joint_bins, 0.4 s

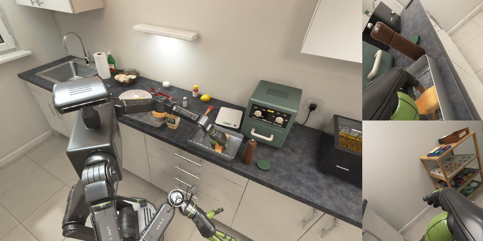R joints 9 60 -20 128 -8 -89 152, 488 -421 109, 90 -4 -43, -4 -100 0, 96, tips 15 -12 123, 21 106 124, 4 106 126, -13 107 121, -27 101 104. L joints 79 15 -83 67 53 -58 23, 650 29 34, 12 17 -98, -85 53 -1, 27, tips 15 -16 125, 15 -74 126, 6 -44 74, -9 -40 65, -22 -39 59. Torso joints 445. Base. Camera 231 -704 911, 19 75 -63, 97 -24 1

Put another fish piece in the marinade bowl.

128 128 128 128 128 128 128 255 128 128 128 128 128 128 128 128 128 128 128 128 128 128 128 128 128 128 128 128 128 128 97 127 129 128 128 127 128 128 128 128 128 128 128 128 128 128 128 128 128 128
